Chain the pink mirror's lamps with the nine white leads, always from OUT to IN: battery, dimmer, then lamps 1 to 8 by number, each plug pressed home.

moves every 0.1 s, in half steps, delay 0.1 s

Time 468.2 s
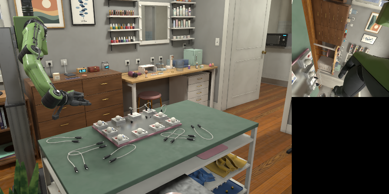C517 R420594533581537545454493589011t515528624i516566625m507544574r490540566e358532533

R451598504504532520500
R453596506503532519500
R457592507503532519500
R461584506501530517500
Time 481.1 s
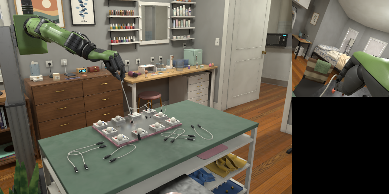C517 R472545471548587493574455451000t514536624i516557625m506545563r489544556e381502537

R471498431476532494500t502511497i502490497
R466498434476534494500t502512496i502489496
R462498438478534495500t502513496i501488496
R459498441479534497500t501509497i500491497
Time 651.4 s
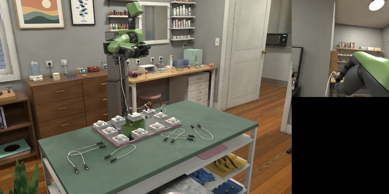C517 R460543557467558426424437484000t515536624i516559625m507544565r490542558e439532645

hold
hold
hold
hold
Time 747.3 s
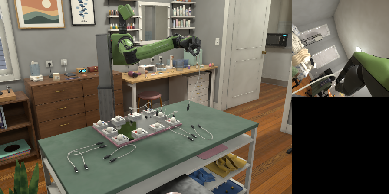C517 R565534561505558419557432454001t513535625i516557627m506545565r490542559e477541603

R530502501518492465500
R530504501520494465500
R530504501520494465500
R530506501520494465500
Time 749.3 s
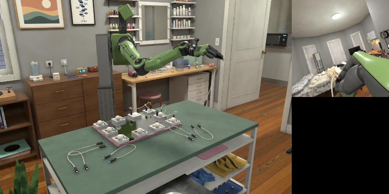C517 R597540564587542474491462408001t513535625i516557627m506545565r490542559e491560611

R524508501527496470500
R525508502527496470500
R524508504528496471500
R522508505525496474500
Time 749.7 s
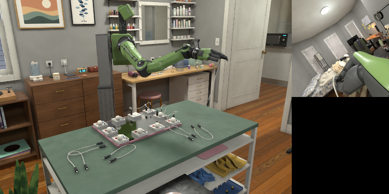C517 R603541564595526484488483402001t513535625i516557627m506545565r490542559e495563614

R521506503524498475500i502488496
R518506503522498479500
R515506503519498482500
R514504504516498484500
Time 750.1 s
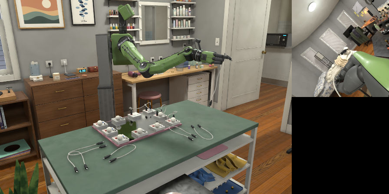C517 R608542565599511489489502401001t514535625i516556627m506545565r490542559e499565617

R511502504513498487500
R508502504510498490500
R505502503506498492500
R503502500505500496500
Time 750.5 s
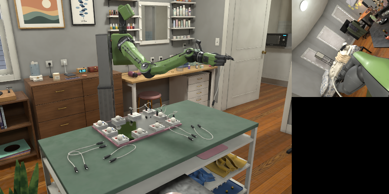C517 R610543566600502491491512401001t514534625i516556627m506545565r490542559e501566619

hold
hold
R500498503
hold
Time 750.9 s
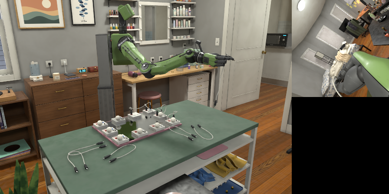C517 R611543566600500491491515401001t514534625i516556627m506545565r490542559e501566619

hold
R500500500
hold
hold
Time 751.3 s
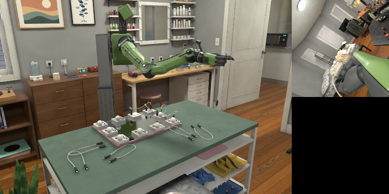C517 R611543566600501491491515401001t514534625i516556627m506545565r490542559e501566619

B500500496
B500500489
B500500479
R496500498 B500500468
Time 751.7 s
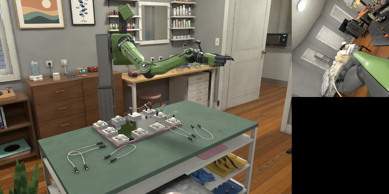C517 R609543564600501490490515402001t514534625i516556627m506545565r490542559e500566618

B500500458
B500500449
R499498498 B500500442
B500500434
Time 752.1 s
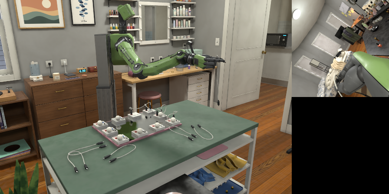C517 R589543546598501479479515403001t514534625i516556627m506545565r490542559e487566612

R497500500 B500500427
B500500423
R497498500 B500500419
B500500416
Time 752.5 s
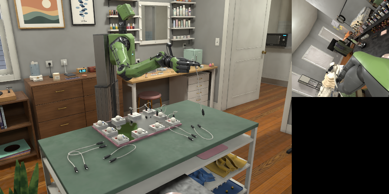C517 R550543520592500460460514409001t514534625i516556627m506545565r490542559e463566605

B500500414
R498500501 B500500415
B500500415
B500500418
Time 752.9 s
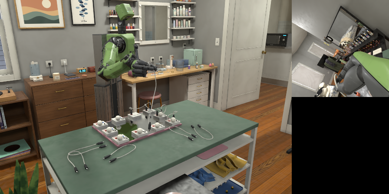C517 R497543500579500439440514422001t514534625i516556627m506545565r490542559e433566603

B500500422
R501498502 B500500427
B500500433
R501498502 B500500440
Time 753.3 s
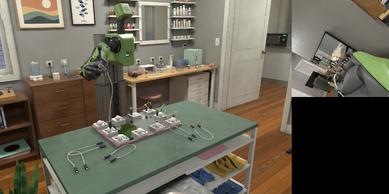C517 R444543493564500423424514437001t514534625i516556627m506545565r490542559e405566608

R503498500 B500500449
B500500458
R503498500 B500500467
R503498500 B500500477
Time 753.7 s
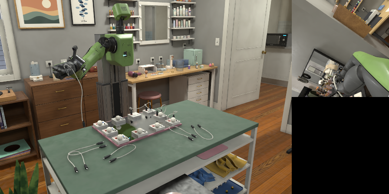C517 R409543495551500414415515449001t514534625i516556627m506545565r490542559e388566615

R503498500 B500500488
R506498501 B496500496
B485500500
B470500501
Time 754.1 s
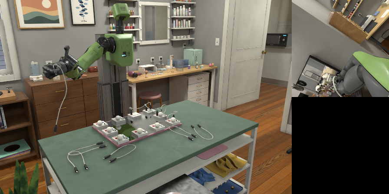C517 R399543497547501412413515453001t514534625i516556627m506545565r490542559e383566618

R494494508499500498500 B456500500
B446500499
B441500499
B440500500
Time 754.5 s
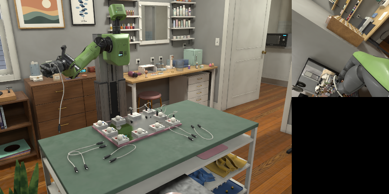C517 R389543510547500412413515453001t514534625i516556627m506545565r490542559e374566630

B445500500
B455500500
B468500500
B484500500
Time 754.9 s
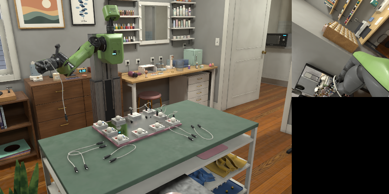C517 R375542528547500412413515453001t514534625i516556627m506545565r490542559e360566648

B496500504
B501500512
B501500522
R501498502 B500500532
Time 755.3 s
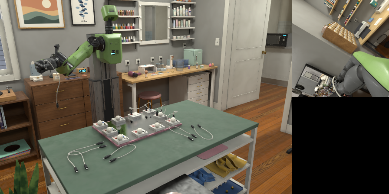C517 R376543530548500413413515452001t514534625i516556627m506545565r490542559e359566651

R501496504 B500500542
R504498502 B500500551
R506500498 B500500559
B500500565
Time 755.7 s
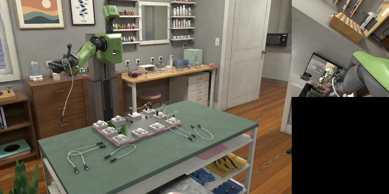C517 R402543528558500419419515443001t514534625i516556627m506545565r490542559e372566645

B500500572
R501496504 B500500577
R503498503 B500500581
B500500584
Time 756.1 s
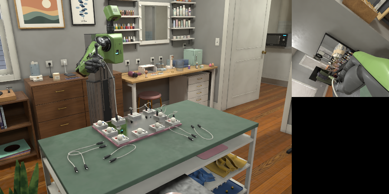C517 R449543530573500432433515428001t514534625i516556627m506545565r490542559e396566639

B500500586
B500500586
B500500585
B500500584
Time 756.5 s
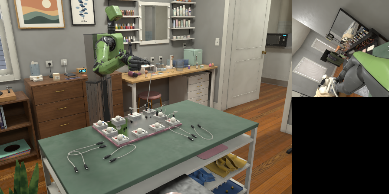C517 R504543544587500451452515414001t514534625i516556627m506545565r490542559e426566638

B500500581
B500500576
B500500571
B500500564
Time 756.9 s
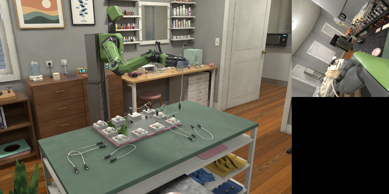C517 R552543571596500473473515405001t514534625i516556627m506545565r490542559e454566644

B500500556
B500500547
R497500500 B500500539
B500500529
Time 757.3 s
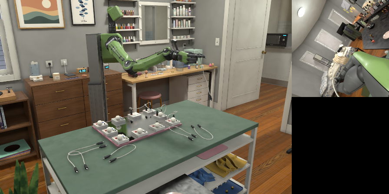C517 R581543596599500489489515402001t514534625i516556627m506545565r490542559e473566652

R497500497 B500500519
B500500509
R497500497
R497500500
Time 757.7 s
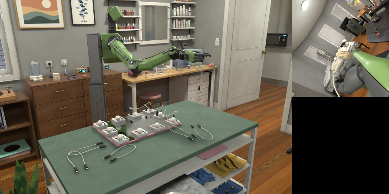C517 R591543606600500495495515401001t514534625i516556627m506545565r490542559e479566655

hold
hold
hold
hold
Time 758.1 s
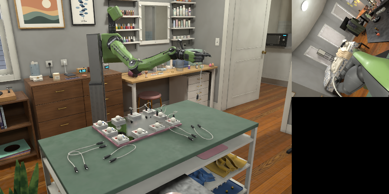C517 R590543606600500495495515401001t514534625i516556627m506545565r490542559e479566655

hold
hold
hold
hold
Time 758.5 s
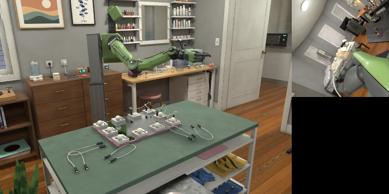C517 R590543606600500495495515401001t514534625i516556627m506545565r490542559e479566655

hold
hold
hold
R496500498498502501500
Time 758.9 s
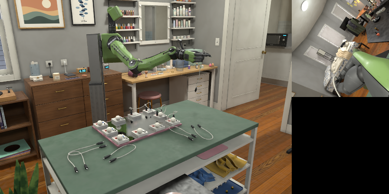C517 R590543606600500495495515401001t514534625i516556627m506545565r490542559e479566655

R492498496497502505500
R488498492495504509500
R484498490492506512500
R480498488492508515500
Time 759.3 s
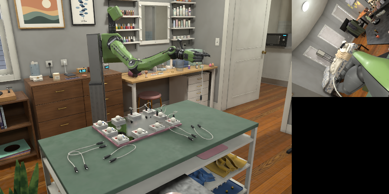C517 R589543605600503493493513401001t514534625i516556627m506545565r490542559e478566654

R476498484490510519500
R471498480487512521500
R465496480486512524500
R458496478486514527500
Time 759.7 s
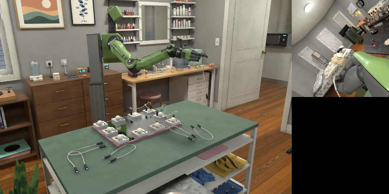C517 R584543601598515486485504401001t514534625i516556627m506545565r490542559e476564652

R454496476484516531500
R451496476484516534500
R451496476487516534500
R448498475487518534500
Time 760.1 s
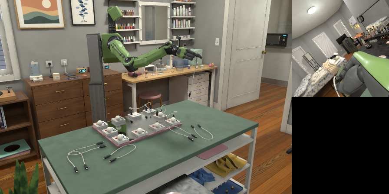C517 R575543596590533473475489404001t514534625i516556627m506545565r490542559e471561648

R446496475487516534500
R444496473490518535500
R441496473491518536500
R441498476492518535500
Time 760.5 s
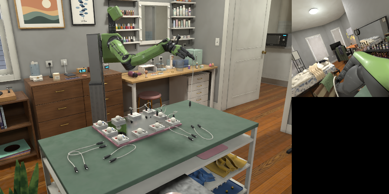C517 R563543590576551460468474409001t514534625i516556627m506545565r490542559e468557645

R440498474492518535500
R437498474494518536500
R436498473495518535500
R436498473497518537500
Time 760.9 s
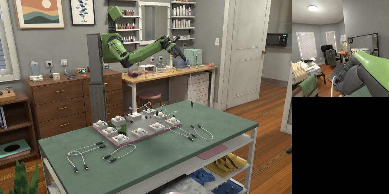C517 R550543585555565448465462414001t514534625i516556627m506545565r490542559e465552643

R434500474498518535500
R433498472498518535500
R432500471501518536500
R430500469502520537500
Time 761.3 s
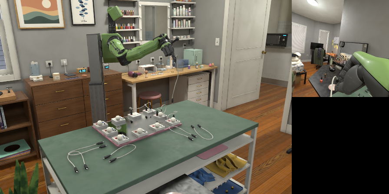C517 R536544579531575442466451420001t514534625i516556627m506545565r490542559e461548641

R428500469504520536500
R426500468504520536500
R426500468505520535500
R425500466505520535500
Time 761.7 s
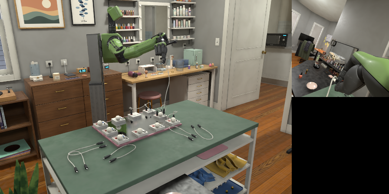C517 R520544572502581441468445423001t514534625i516556627m506545565r490542559e459544639

R424502464507520533500
R421502464508522532500
R417502465510524531500
R414502465510524531500
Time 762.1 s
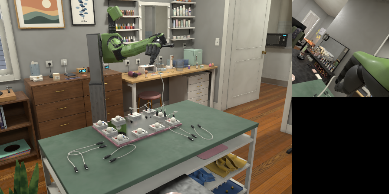C517 R503545565475581447471442424001t514534625i516556627m506545565r490542559e456539638

R411502467511524529500
R409500472512526527500
R408500477510528525500
R412500482509528524500t502513496i502487496r500501499
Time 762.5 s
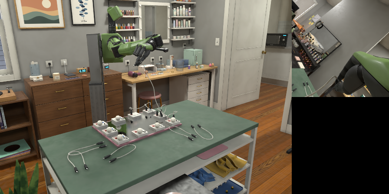C517 R484545559450577461469442424001t514534625i516556627m506545565r490542559e454536637

R419500487508526519500t502511497i502489497
R430498491507522515500t502512496i502488496
R438496494507520512500t502510497i502489496
R448498499506518511500r500499501
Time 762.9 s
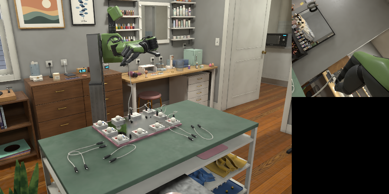C517 R467545556434571476464442427001t514534625i516555627m506545565r490543558e453533637

R457498502504516507500t501511497i501490497
R470498501502512506500
R477498501503508503500
R488500502501504502500
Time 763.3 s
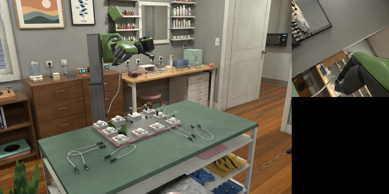C517 R457544557428568486459442429001t514534625i516556627m506545565r490542559e453532637

hold
hold
hold
hold
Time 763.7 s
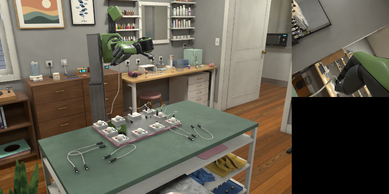C517 R456544557427568488458443430001t513534625i516556627m506545565r490542559e453532637

hold
R501498502
R503498503
hold
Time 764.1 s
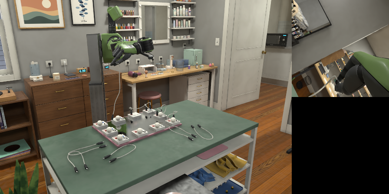C517 R456544557427568488458443429001t513534625i516556627m506545565r490542559e453532637

hold
hold
hold
hold
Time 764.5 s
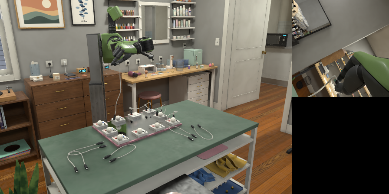C517 R456544557427568488458443429001t513534625i516556627m506545565r490542559e453532637

hold
hold
hold
hold
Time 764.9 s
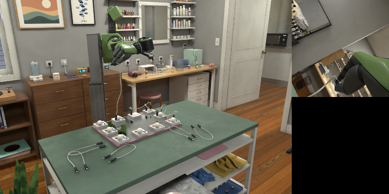C517 R456544557427568488458443429001t513534625i516556627m506545565r490542559e453532637

hold
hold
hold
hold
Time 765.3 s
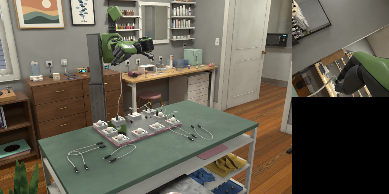C517 R456544557427568488458443429001t513534625i516556627m506545565r490542559e453532637

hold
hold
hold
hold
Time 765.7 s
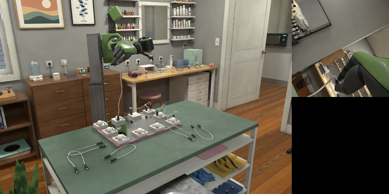C517 R456544557427568488458443429001t513534625i516556627m506545565r490542559e453532637

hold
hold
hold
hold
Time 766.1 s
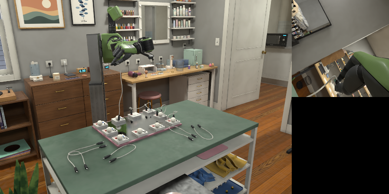C517 R456544557427568488458443429001t513534625i516556627m506545565r490542559e453532637

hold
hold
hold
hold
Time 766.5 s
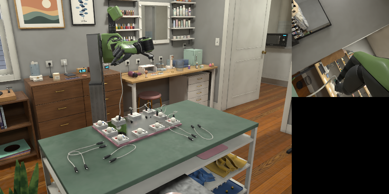C517 R456544557427568488458443429001t513534625i516556627m506545565r490542559e453532637

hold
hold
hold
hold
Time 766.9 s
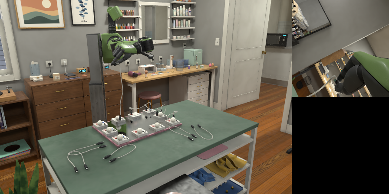C517 R456544557427568488458443429001t513534625i516556627m506545565r490542559e453532637

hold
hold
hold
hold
